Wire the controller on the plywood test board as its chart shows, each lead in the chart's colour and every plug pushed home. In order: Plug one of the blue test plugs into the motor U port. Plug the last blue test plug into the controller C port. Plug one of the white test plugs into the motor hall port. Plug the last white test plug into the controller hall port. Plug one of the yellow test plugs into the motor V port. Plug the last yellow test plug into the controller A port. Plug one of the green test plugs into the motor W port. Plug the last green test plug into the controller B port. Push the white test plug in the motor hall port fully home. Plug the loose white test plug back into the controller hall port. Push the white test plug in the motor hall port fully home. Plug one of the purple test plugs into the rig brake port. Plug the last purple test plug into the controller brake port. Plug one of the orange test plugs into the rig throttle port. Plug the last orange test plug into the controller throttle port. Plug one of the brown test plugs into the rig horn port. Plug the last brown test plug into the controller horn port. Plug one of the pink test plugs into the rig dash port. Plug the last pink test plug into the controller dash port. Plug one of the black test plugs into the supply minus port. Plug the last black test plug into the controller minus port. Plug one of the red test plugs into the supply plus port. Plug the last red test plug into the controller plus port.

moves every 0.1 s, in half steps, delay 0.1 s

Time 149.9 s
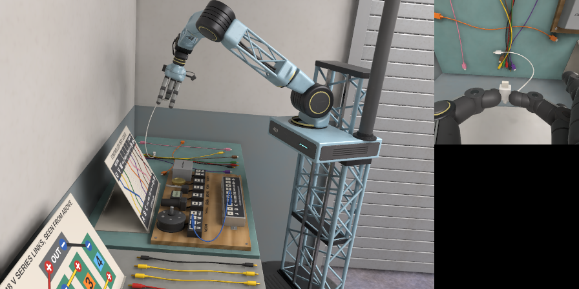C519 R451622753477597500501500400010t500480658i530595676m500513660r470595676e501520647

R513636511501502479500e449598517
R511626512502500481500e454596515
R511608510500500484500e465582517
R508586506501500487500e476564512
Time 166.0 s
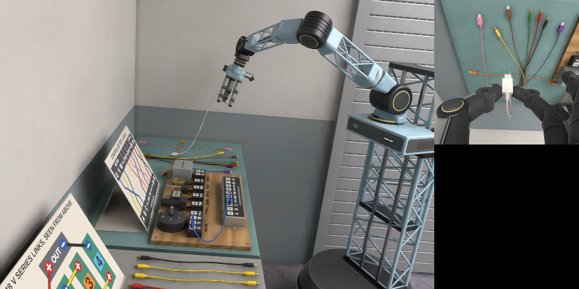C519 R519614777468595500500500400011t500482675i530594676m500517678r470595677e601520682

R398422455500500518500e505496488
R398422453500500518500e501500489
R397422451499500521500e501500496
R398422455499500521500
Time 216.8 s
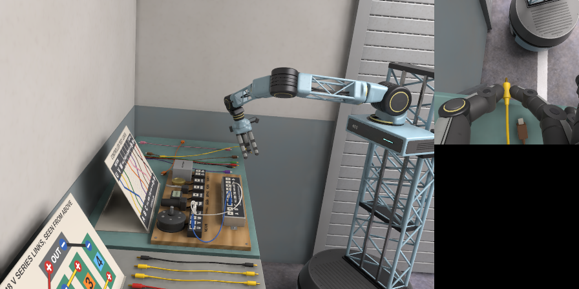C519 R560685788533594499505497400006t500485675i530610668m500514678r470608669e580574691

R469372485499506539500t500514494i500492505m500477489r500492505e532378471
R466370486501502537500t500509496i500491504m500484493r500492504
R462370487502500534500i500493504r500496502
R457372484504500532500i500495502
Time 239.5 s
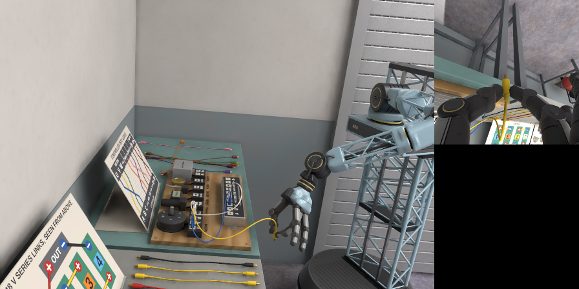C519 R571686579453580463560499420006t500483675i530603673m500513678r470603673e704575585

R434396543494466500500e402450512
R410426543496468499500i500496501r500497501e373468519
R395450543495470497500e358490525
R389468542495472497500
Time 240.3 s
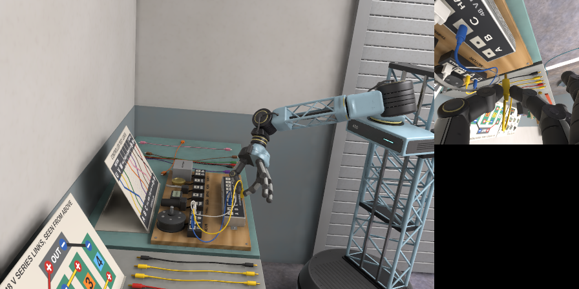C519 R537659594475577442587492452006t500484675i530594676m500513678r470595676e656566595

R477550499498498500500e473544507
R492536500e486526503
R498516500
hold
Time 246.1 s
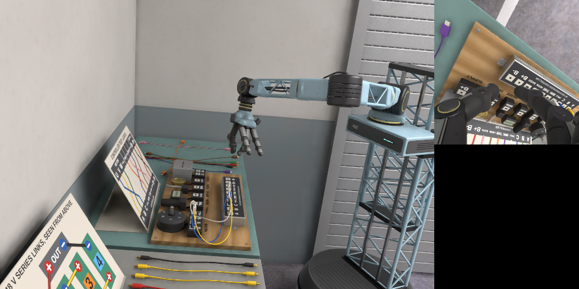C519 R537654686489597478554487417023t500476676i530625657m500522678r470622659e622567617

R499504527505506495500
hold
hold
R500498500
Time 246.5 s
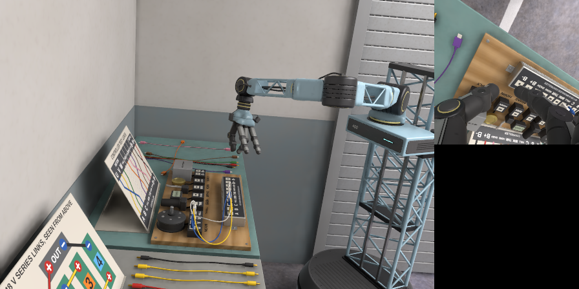C519 R537654693492598481549488414023t500476676i530625657m500522678r470622659e618568620

hold
hold
R500500502
R500504506
R499508513501502498500
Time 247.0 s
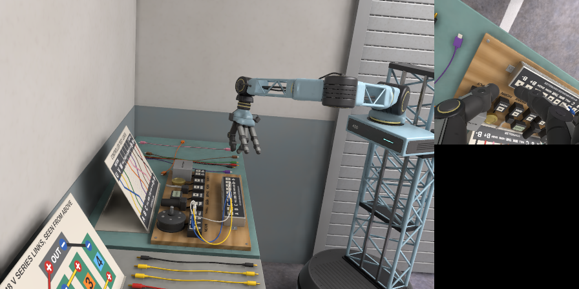C519 R537654694492598482549488414023t500476676i530625657m500522678r470622659e618568620

R499512521503504495500e487496514
R497518530503506495500e481490521
R497522538502508493500e476492527
R497526546504510491500e471494532
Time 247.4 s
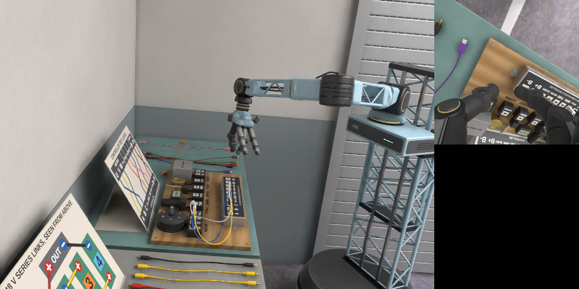C519 R537657698494598483546488412023t500476676i530625657m500522678r470622659e615568623

R497528552506510490500e468492537
R496530557508510490500e464492544
R497532561507510488500e463490548
R496532565508512490500e462490553
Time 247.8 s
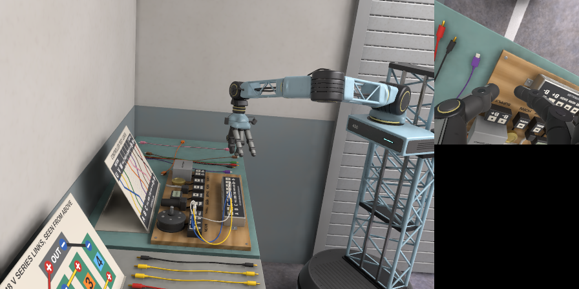C519 R536663709500599487539488409023t500476676i530625657m500522678r470622659e608566631

R496532567508512490500e463486557
R497532569508512490500e463488559
R495530569508510492500e464492561
R494528567509510494500e467488560
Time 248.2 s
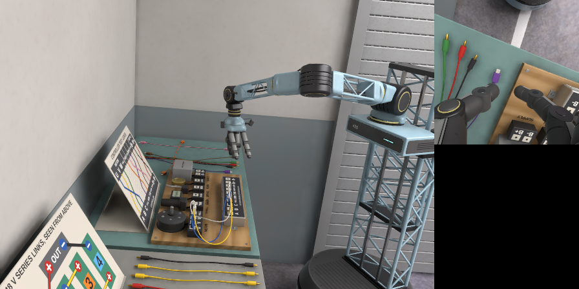C519 R535670723507599492530490405023t500476676i530625657m500522678r470622659e599564643

R494526565507510494500e470486561
R491522564507508494500e472490561
R491520562507508496500e475490558
R491518556508506498500e479488555
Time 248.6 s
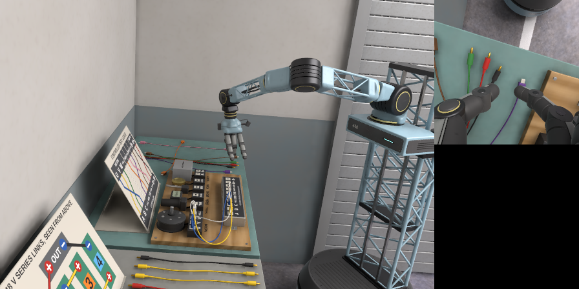C519 R534676738512599496523494403023t500476676i530625657m500522678r470622659e592561657

R492514551506506499500e482488552
R491512548506506499500e485490547
R492510541e487494540
R492508533504504501500e490494533
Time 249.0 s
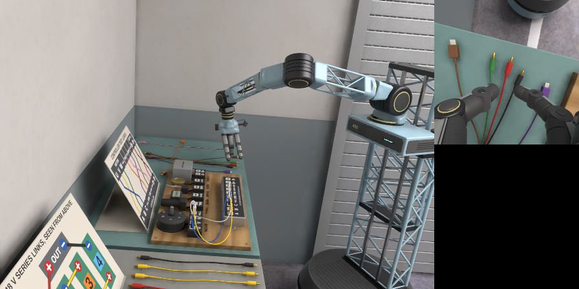C519 R532679748514599499518497402023t500476676i530625657m500522678r470622659e588559669

R494504526e494492526
R495502520502502501500e497492519
R497502513e497500511
Re499500504
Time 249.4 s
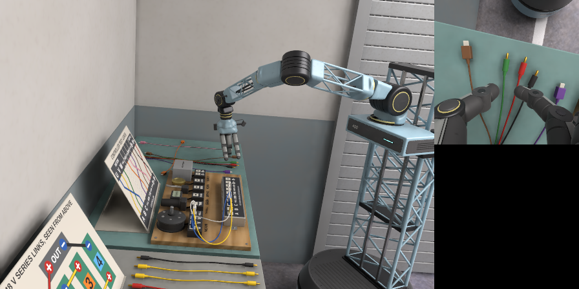C519 R531681756514599502516500401023t500476676i530625657m500522678r470622659e586558675

hold
hold
hold
R500522500500508500500t500501500r500502498
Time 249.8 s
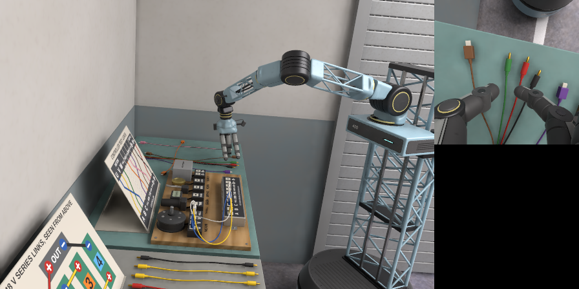C519 R530681756514599502516500401023t500476676i530625657m500522678r470622659e586558676

R498544500500516500500t500505500m500496500
R499552502500514500500t500506500m500495500
R498544500500508500500m500495500r500503497
R500528500t500506500m500495500
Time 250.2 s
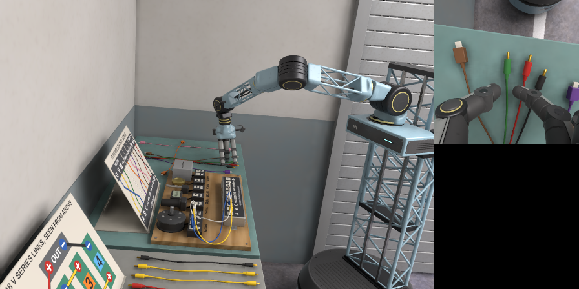C519 R530690756514599501507500400015t500480676i530625657m500519678r470621660e585563677

R502514500m500495500
R500504500t500501500m500499500
Rt500505498i500499501m500493497r500502498
R500502498500500500500t500509496i500495505m500487494r500499501
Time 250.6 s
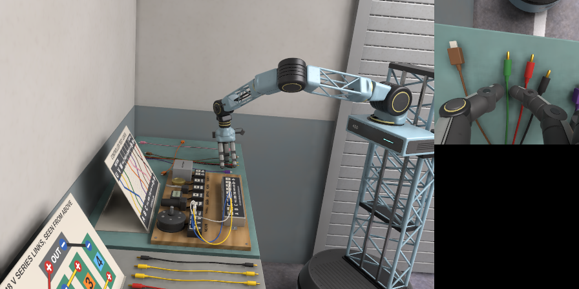C519 R530692756514599501506500400008t500484676i530625657m500515678r470621661e584566677

Rt500511496i500491508m500485494r500495504
R502500500i500491507r500493506
Rt500504499i500492506m500496499r500492506
Rt500503499i500492506m500497499r500493505
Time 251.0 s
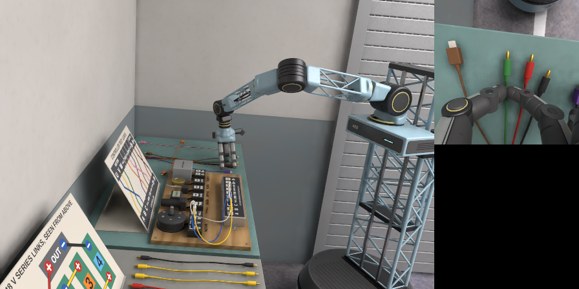C519 R530693756514599501506500400000t500489674i530617664m500507675r470616664e584566677

R500498502t500502500i500492505m500498500r500495503
Rt500501500i500492505m500499500r500499500
Rt500496501i500511492m500504502r500513490
Rt500497501i500515489m500504502
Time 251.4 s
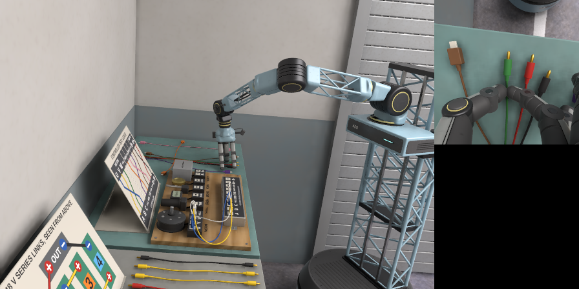C519 R530692757514599501506500400000t500488675i530607671m500509676r470604673e584566677

hold
Rt500498501
Ri500505496r500506495
hold
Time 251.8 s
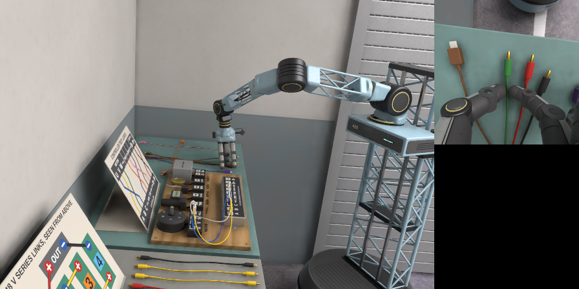C519 R530692756514599501506500400002t500486675i530619662m500512678r470615665e584566677

R524500504t500498501i500505496r500505496
R558502510500502500500r500505496
R595502509500506500500r500505496
R621502505500510500500i500501498r500505496
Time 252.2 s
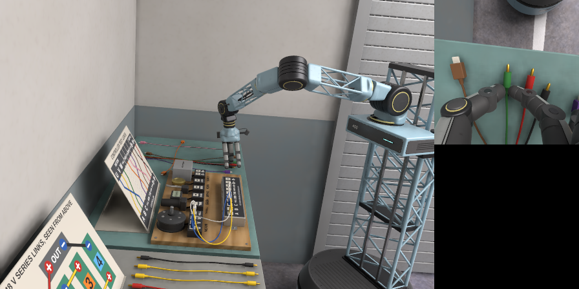C519 R536692758514599501506500400003t500486676i530624658m500512678r470619662e585564676

R632508502500508500500r500504496
R634514502i500503497
R617516500t500497501r500504496
R587506501t500499500
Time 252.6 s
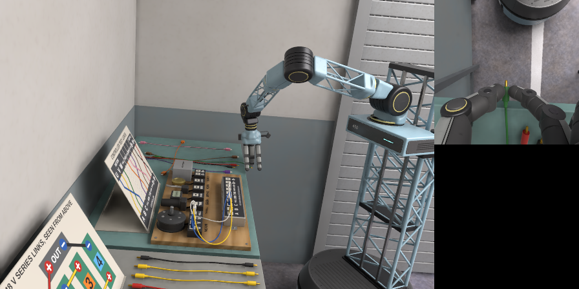C519 R566694758513599500501500400004t500485676i530621661m500512678r470620661e588554672

R551500500t500501500
R521498501i500505496
hold
R498500500i500503498r500505496
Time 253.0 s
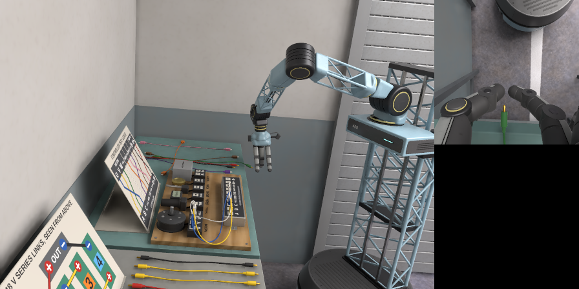C519 R576694758513599500501500400004t500485676i530624658m500512678r470621660e589551672

hold
Rr500503497
Ri500499501
R498500500
hold
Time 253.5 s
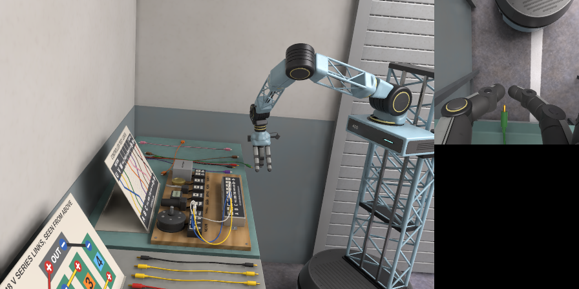C519 R575694758514599500501500400003t500486676i530625657m500512678r470625657e589551672

hold
R482498500498498492500t500499500
R463496499496496484500t500496500m500504500
R451496500494494477500t500493500m500507500
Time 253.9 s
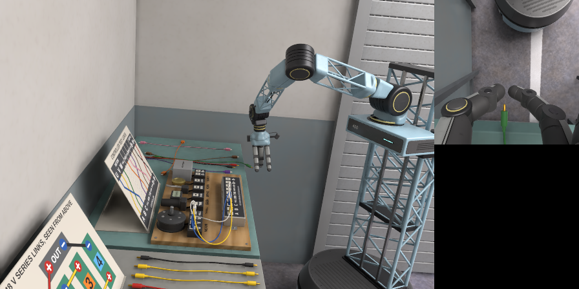C519 R574694758515599500502499400003t500486676i530625657m500512678r470625656e589552672

R447496501496494474500t500491500m500509500
R443494502495494472500m500507500
R442496500493492473500
R452508499494492475500
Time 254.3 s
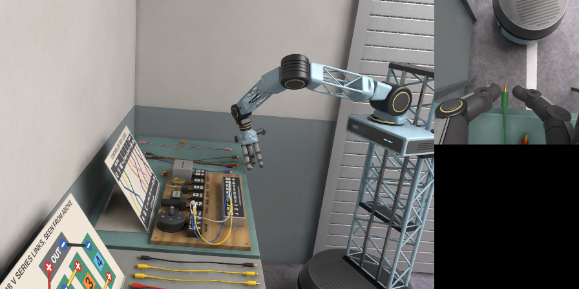C519 R563693758533594497505495400019t500478676i530625657m500520678r470625656e585563675

R469520499495494481500
R491528498497498488500
R508530498
R505522497t500498500
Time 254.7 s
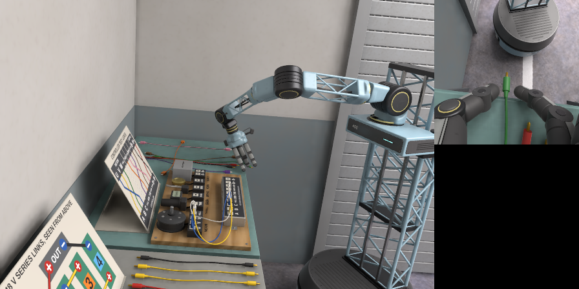C519 R556695758547588496508491401022t500477676i530625657m500522678r470625656e582575680

R501512498
hold
Rt500497501
Rt500499501m500498500
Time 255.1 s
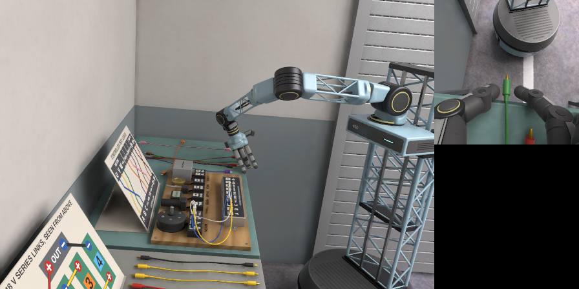C519 R557697758547588497508492401022t500477675i530625657m500522678r470625656e582575680

R501510496t500503501m500495500
R503512495
Rt500504500m500495500
Rt500505500m500495500r500499501
R503512495m500495500
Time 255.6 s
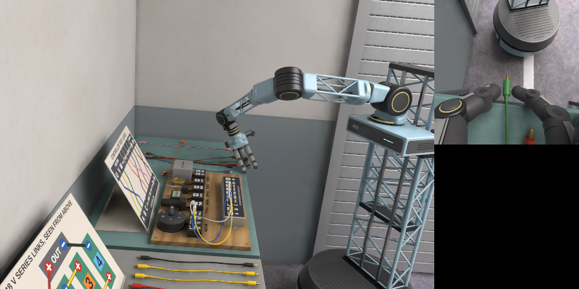C519 R558697758547588497508492401015t500479676i530625657m500518678r470625656e582575680

Rt500504500m500495500r500499501
Rt500499500m500499499
R503512495t500508497i500498502m500486494r500496504
R519518495t500516493i500495505m500474487r500493506
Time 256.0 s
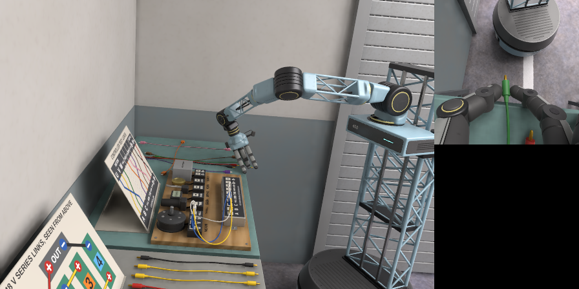C519 R558698758547588496508492401010t500481676i530625657m500514679r470626656e582575680

R536526495499498502500t500522489i500491508m500466481
R539532499501502514500t500522490i500491507m500468482
R531536499505506530500i500492506m500468482r500493507
R520534497506508540500i500492506r500492506
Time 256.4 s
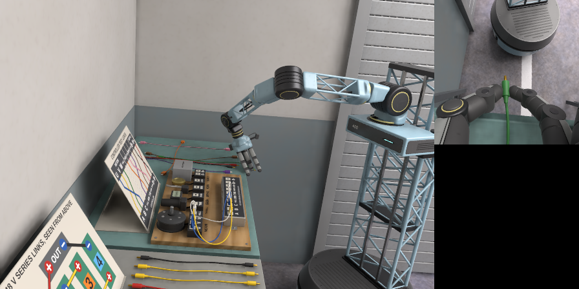C519 R563702758542590494508490401006t500483675i530617664m500512677r470622659e583574679

R516534500507508544500i500492505r500492506
R515530501508508539500t500519492i500492505m500471484r500492506
R512522499506508533500t500520491m500469483r500492505
R508516500504506526500t500521491i500494504m500468482r500492505
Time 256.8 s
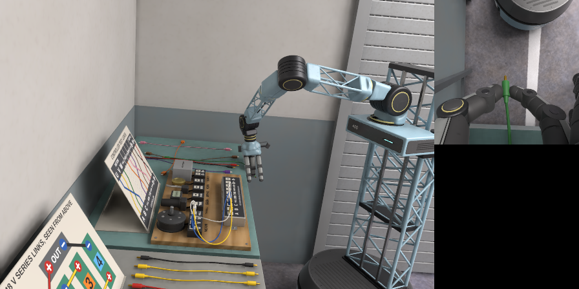C519 R566710757514599496504496400006t500483675i530607670m500512677r470615665e584563679

R506512500502504518500t500519492i500494503m500471485r500492505
Rt500518492m500472485r500492505
R502502500t500512495m500480491r500492505
Rt500509497i500496502m500486494r500492504
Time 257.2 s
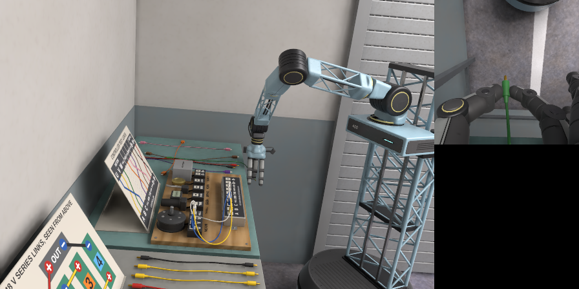C519 R567712757500600498501498400006t500483675i530600674m500512677r470605671e585558682

Ri500495502r500492504
Rr500494503
Rt500505498i500499500m500492497r500499501
R500498500t500501500i500504499m500499500r500503498
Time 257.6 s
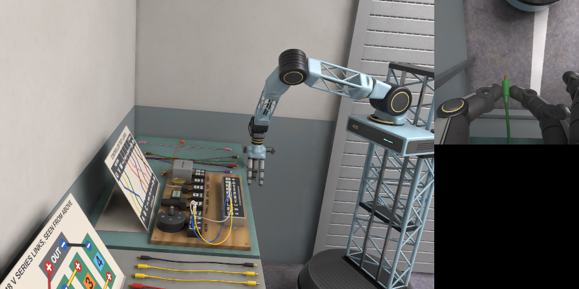C519 R567712757500600498501498400007t500482675i530595676m500513677r470596676e585558682

Rt500499500m500501500r500504498
hold
Rt500499499m500500499
Rt500499499m500500499
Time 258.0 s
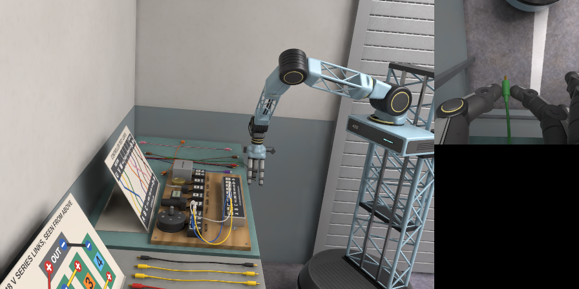C519 R567712757500600498501498400011t500481676i530599675m500515678r470599674e585558682

R500490502500500502500t500495500m500504500
R502470501501500504500t500490500i500510494m500511500r500512493
R505462503500496510500i500512492r500516490
R508476506497492521500t500495500i500520486r500518488
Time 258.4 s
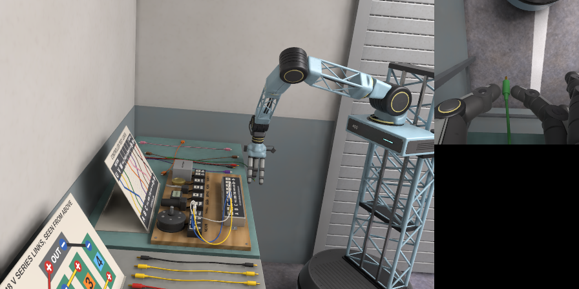C519 R568709758499600498501498400018t500477675i530601674m500518678r470602673e586555681

R514492513495490528500i500517488r500514490e499478537
R514498515496490532500i500513490r500510492e494498534
R514500513496488534500t500501501
R514502513496488534500i500502498r500502498
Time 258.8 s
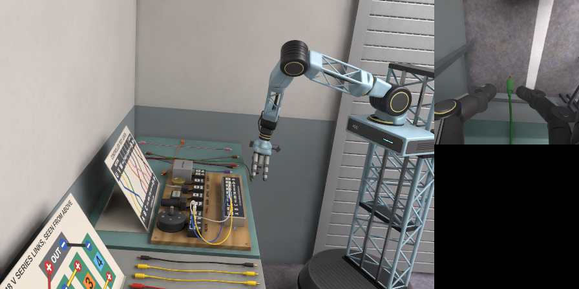C519 R569706759481598495508497400031t500472675i530622659m500526678r470622659e586550688

R514502515496488534500i500503497r500504496
R514502513496488534500
R514502513497488536500i500504496
R514504513497488536500
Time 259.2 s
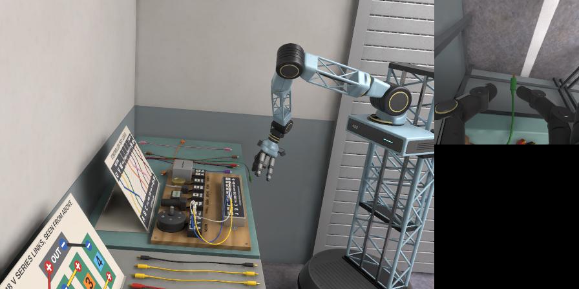C519 R572706762458590490518498402030t500472676i530622660m500526678r470621660e583555696

R513504511496490532500r500503497
R511502510496492526500
R508502506496494517500
hold
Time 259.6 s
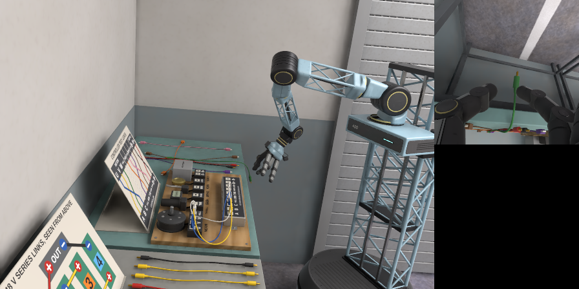C519 R574706764440579485525501403030t500473676i530622660m500526678r470621660e580564707

Rr500503497
hold
hold
Rr500503497
